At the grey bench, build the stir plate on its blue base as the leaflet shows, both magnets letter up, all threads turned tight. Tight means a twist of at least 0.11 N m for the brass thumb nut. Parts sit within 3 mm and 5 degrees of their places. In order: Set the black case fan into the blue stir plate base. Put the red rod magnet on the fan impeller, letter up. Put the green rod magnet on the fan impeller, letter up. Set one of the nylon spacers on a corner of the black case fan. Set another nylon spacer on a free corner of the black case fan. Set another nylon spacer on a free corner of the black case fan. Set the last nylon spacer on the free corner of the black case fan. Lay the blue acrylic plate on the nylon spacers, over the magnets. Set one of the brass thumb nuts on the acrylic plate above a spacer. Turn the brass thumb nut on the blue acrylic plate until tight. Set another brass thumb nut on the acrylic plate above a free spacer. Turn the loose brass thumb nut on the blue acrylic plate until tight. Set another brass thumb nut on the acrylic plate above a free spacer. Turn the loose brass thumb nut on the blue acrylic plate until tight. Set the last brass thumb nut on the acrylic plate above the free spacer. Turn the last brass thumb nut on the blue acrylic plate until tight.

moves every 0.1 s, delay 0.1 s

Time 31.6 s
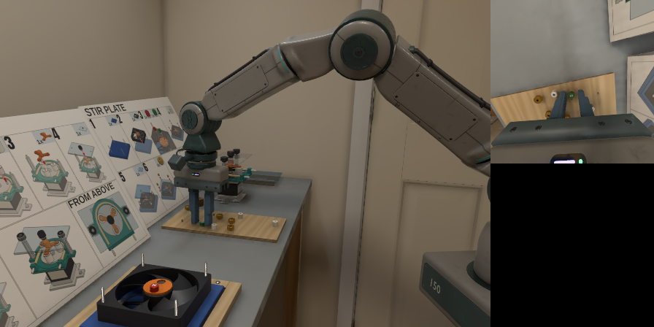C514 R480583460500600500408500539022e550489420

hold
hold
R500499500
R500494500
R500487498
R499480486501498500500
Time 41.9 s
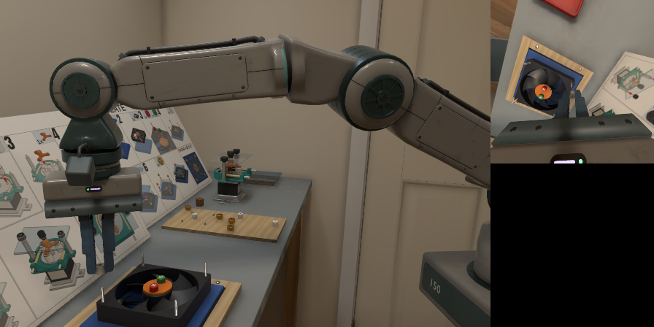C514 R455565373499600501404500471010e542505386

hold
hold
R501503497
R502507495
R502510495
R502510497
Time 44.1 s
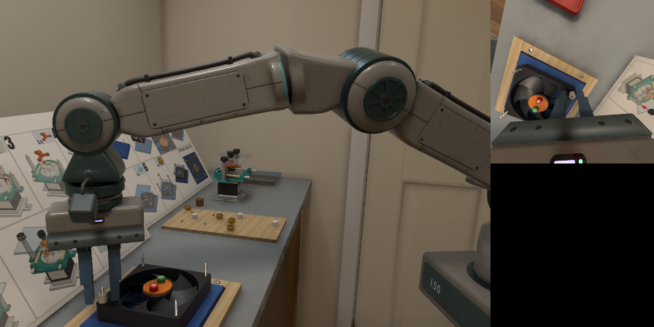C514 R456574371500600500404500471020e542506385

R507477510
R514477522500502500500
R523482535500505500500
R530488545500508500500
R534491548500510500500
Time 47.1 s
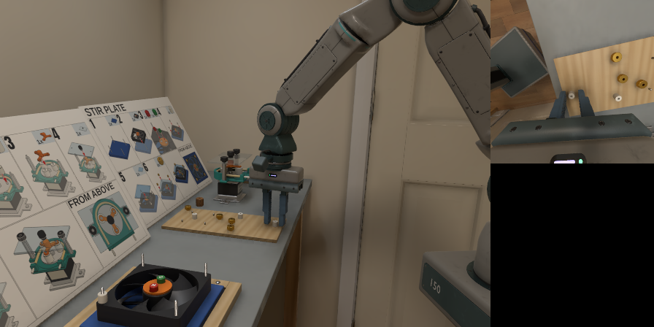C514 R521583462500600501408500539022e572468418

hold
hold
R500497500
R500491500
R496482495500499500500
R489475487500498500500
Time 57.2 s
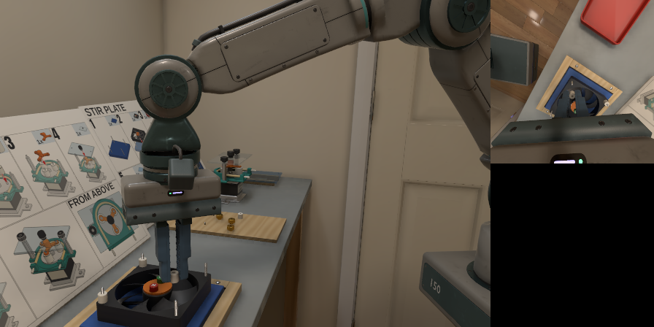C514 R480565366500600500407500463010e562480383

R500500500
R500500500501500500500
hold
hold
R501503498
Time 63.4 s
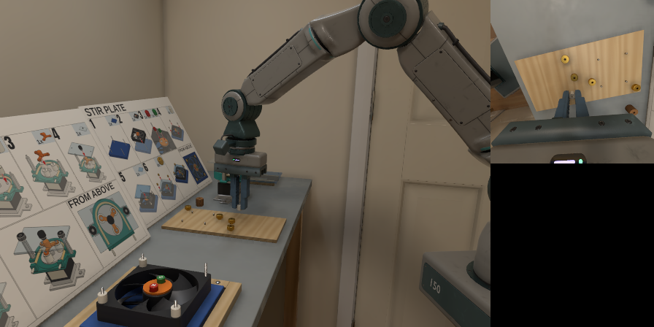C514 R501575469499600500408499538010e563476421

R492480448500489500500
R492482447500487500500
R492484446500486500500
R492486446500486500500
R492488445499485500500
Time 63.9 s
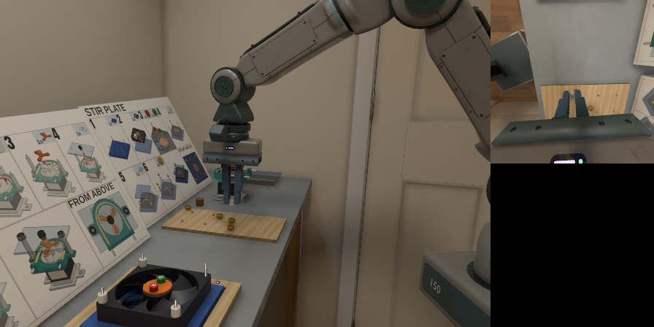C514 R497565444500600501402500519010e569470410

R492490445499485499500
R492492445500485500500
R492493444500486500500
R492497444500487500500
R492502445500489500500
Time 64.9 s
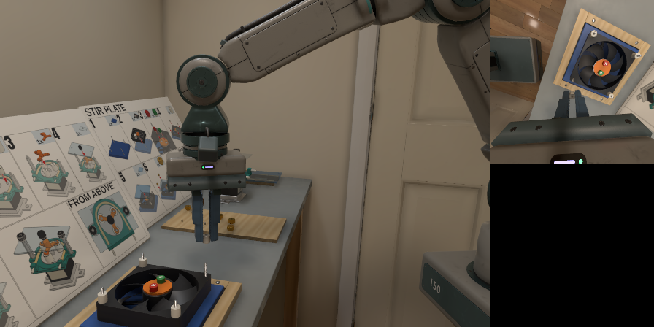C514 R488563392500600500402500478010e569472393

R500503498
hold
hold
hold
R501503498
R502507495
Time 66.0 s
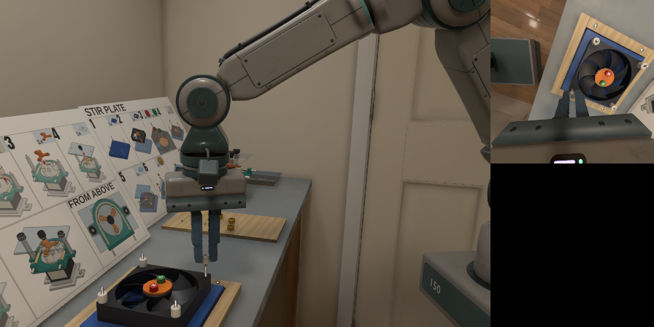C514 R488570389500600500402500478010e568473391

R500512500
R500511500
R500507500
hold
hold
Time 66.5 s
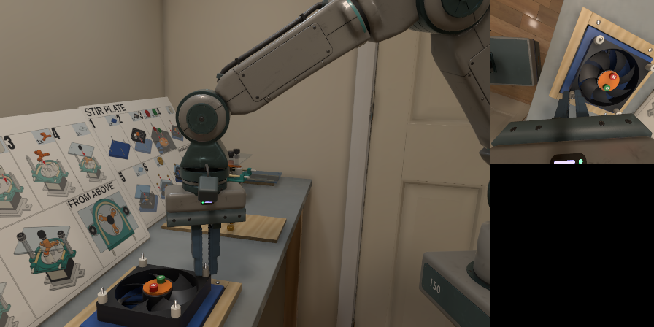C514 R488574389500600500402500478010e566475391

R500501500500500500510
hold
hold
hold
R500496500
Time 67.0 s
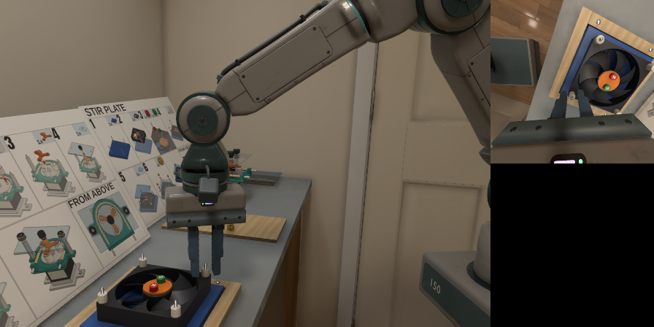C514 R488575389500600500402500478020e566475391

R500491500
R501483502500500500503
R502475505
R505473517500503501507
R509477533500507504500
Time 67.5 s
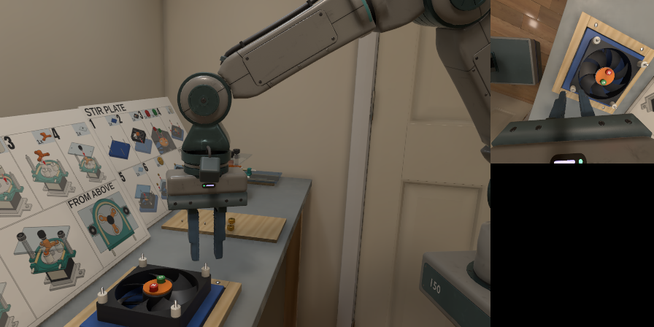C514 R489567390500600500402500478031e568473392

R513485546499512506508
R514491550499515508500
R513497551499517509507
R512500548500517510500
R512501547501517511506
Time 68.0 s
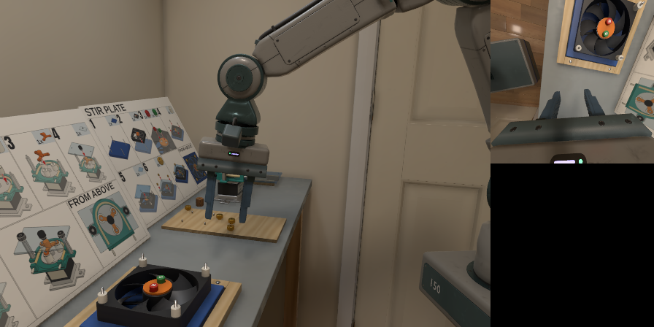C514 R495561413487599500401487502045e580464400

R512501546501517511500
R512501546502517511506
R512501546503517510500
R512500546504516511505
R513500547504515512500
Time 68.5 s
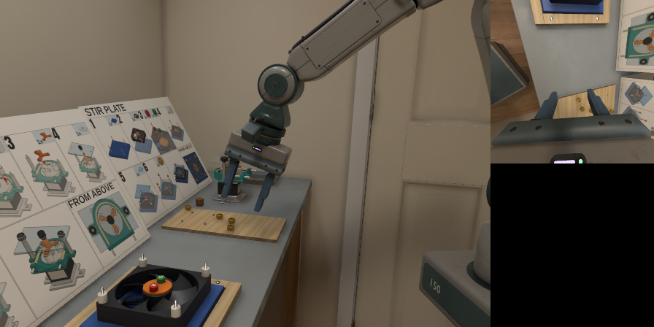C514 R502562437470595510410468530063e589459405

R513500550505515512500
R514500552506514512500
R514500553507513513500
R515499556508511513500
R513499551508508512500
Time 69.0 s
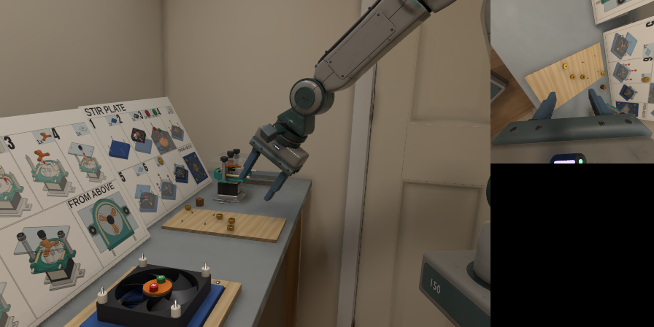C514 R510562463454584529429446545062e595457410

R511499541507504510500
R509499533505503508500
R508499531505502507500
R508499531505501507500
R509499533505499507500e507502525
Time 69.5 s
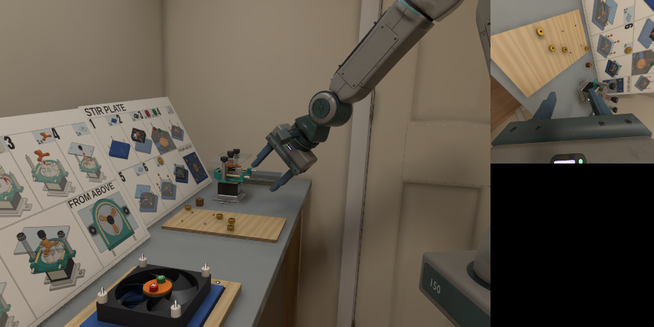C514 R515561482444572541442431543062e598457421

R509498533505498507500
R509499536506497509500
R512499545507496511500
R514500552507493512500
R514501553507491512500
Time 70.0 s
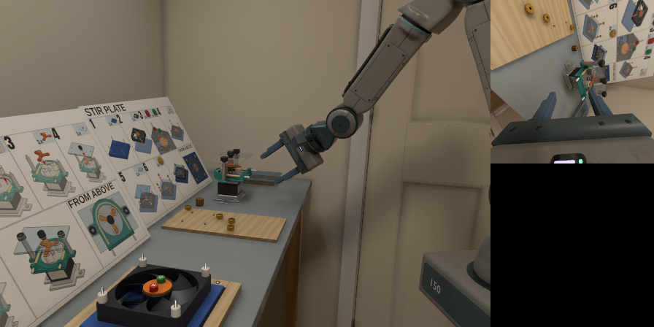C514 R521561502432558545452418532062e602459435

R514503552506490512500e506519548
R515505552506489512500
R515508551505488512500
R516511550505489512500
R516513549504489511500
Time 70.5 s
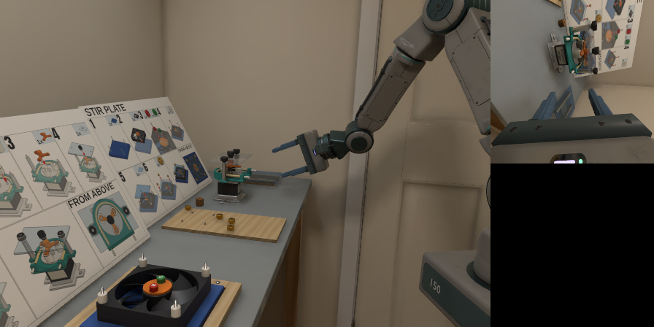C514 R529563528414537536466407515062e607469460

R516515549503490510500
R515517547502492507500
R511518543502495504500
R506515535501498502500
R500511525
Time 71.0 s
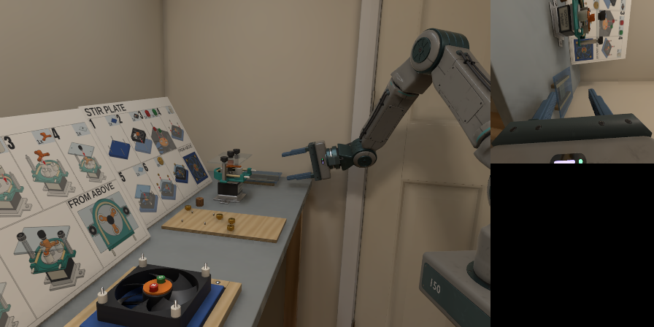C514 R536571551406525524476403506062e612488483

R497506514500500501500
hold
R499500501
hold
hold
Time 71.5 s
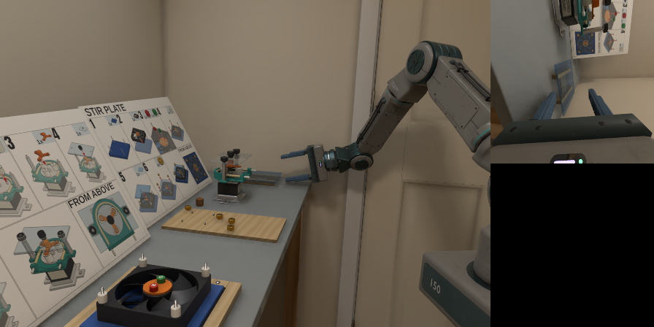C514 R536574557406524524477403506062e612495487

R496503500
R491505499501500499500
R487505500
R486503501
R487502503
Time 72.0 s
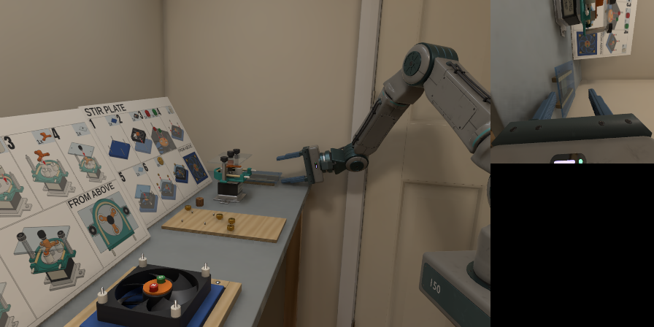C514 R532575557406524524476403505062e610496488

R489501502
R493499501
R498499500
hold
R501500500500500500472
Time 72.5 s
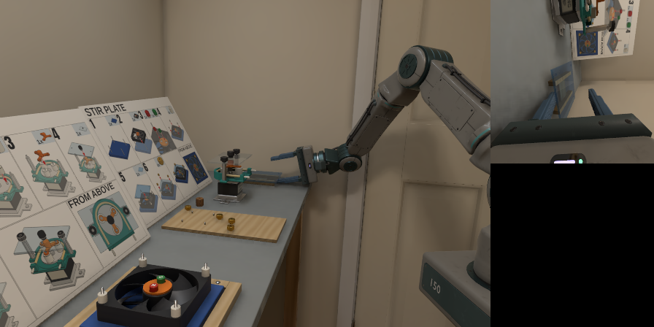C514 R528576557406524524476403506062e608497488

hold
hold
hold
R500500500500500500479
hold
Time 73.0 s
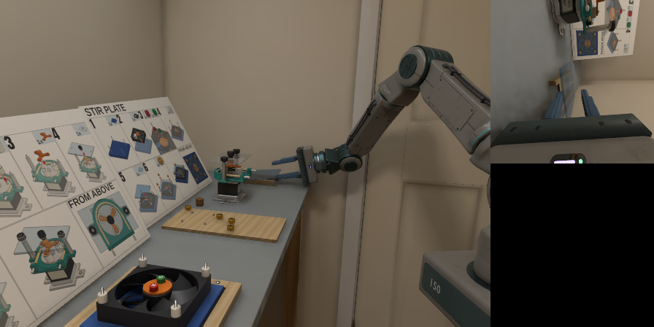C514 R528576558406524524476403506020e608497488

hold
hold
R500499500500500500486
hold
hold
R500500500
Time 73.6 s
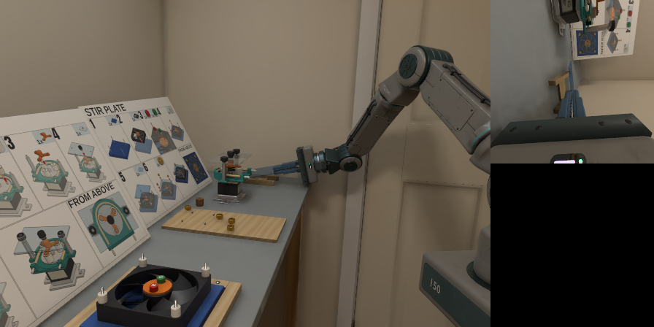C514 R528576558406524524476403506003e608497488

R500497500
R500491500
R500481499
R500472498
R499462497500500501500
R498452495
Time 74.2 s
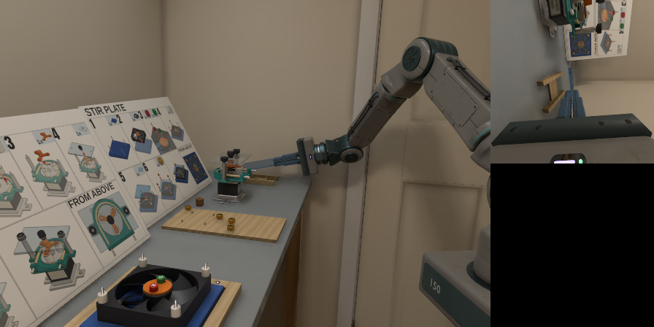C514 R528567557406524524476403506003e608493485

R497447490
R495446483501500501500
R492453473501500502500
R489462462501500503500
R486475453
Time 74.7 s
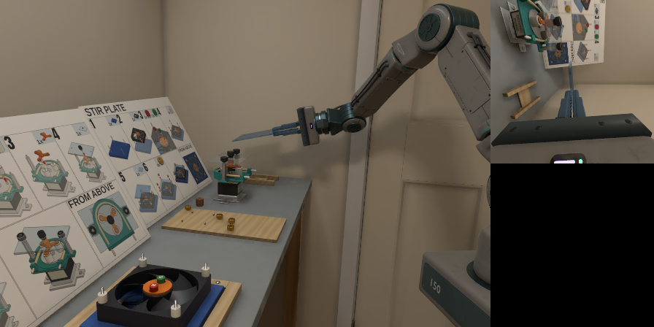C514 R526542549406522525478403505003e609477472

R485487448500500502500
R484496446500500502500
R483501445500500502500
R483503445501500502500
R483505446501500502500
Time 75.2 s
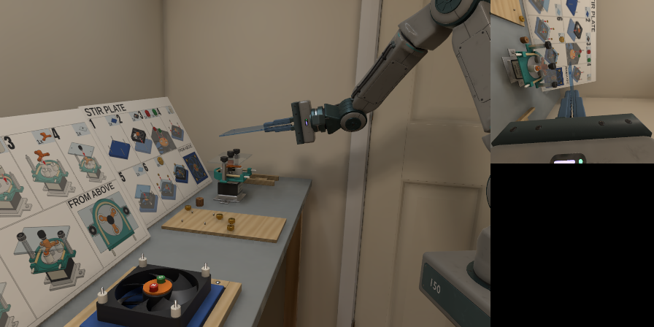C514 R517538522405519526482402505003e608466456

R482505446500500503500
R482505446
R482506446501500502500
R483506446501500502500
R483507446501500503500
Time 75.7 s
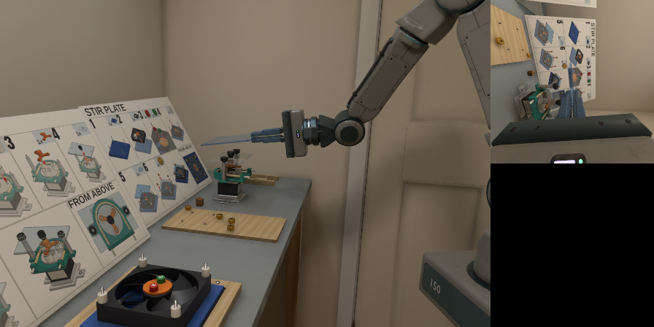C514 R507540495405515526486401503003e604462445

R483506446
R484507446500500502500
R485507446500500503500
R486507446501500503500
R486507445501500503500
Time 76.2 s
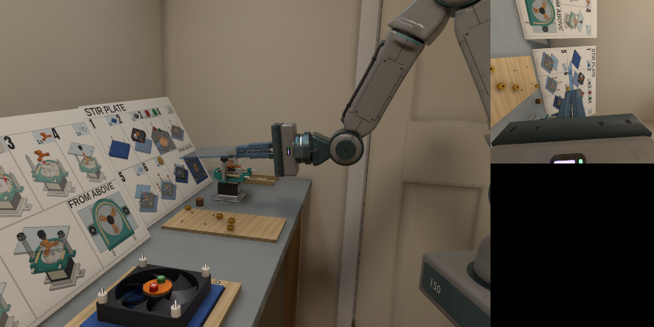C514 R499544467404510527490401503003e597461439

R487506445
R489507445500500502500e478506492
R490507445500500502500e476508492
R491508445501500503500
R493508444
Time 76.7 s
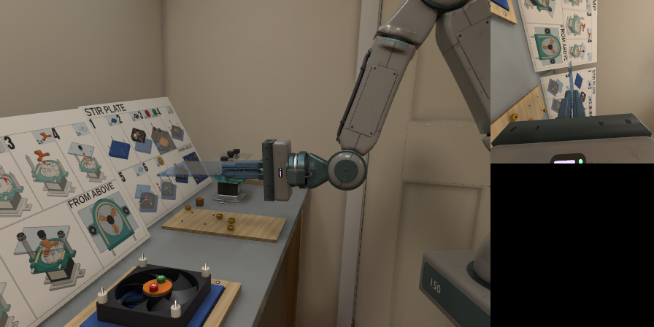C514 R492548439404507527494400502003e586464434

R495508443501500502500
R496508444500500502500
R497509444500500502500
R498509444500500502500
R500509444501500502500
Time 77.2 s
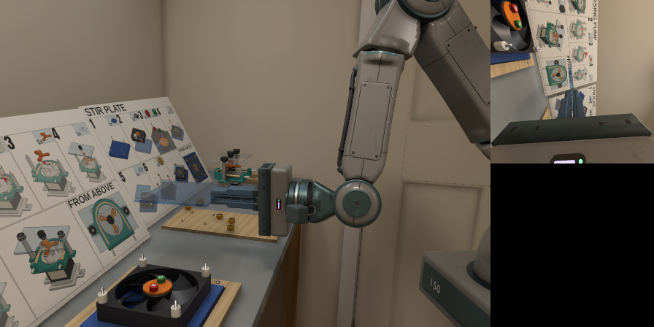C514 R489552411404503528497400501003e571470425

R501510444501500502500
R502511445500500502500e472523473
R503511447e475524473
R503511451500500501500
R503509460
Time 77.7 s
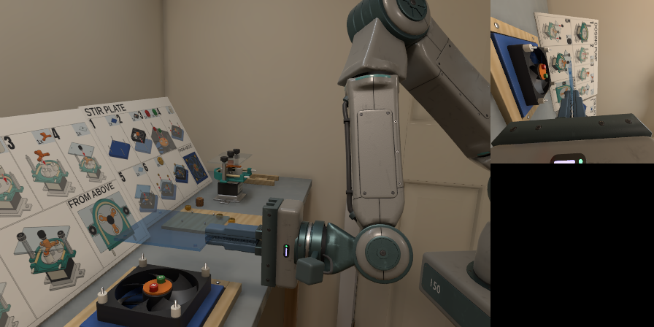C514 R489558383404501528500400501003e557481412

R502507473
R501504487
R500502495
hold
hold
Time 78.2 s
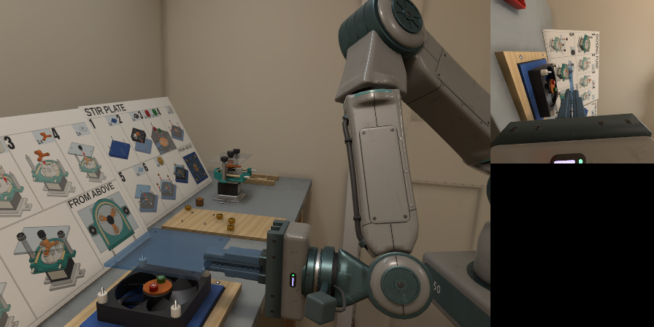C514 R490561373404500528500400500003e552487403

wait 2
R496504501
R491508502500500499500
R487514503
R486516504500500499500
R490516503
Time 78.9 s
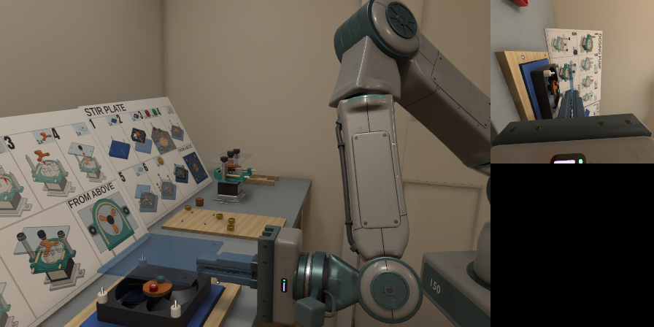C514 R487563373404501528499400500003e550489404

R495512501
R500508501
R501505501
R501502500
R501502499
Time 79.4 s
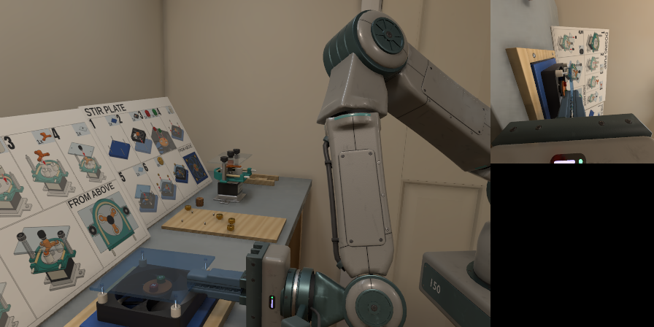C514 R484569374404502528498400500003e546494404

R500501500
R499501501
R498501501
hold
R499501500
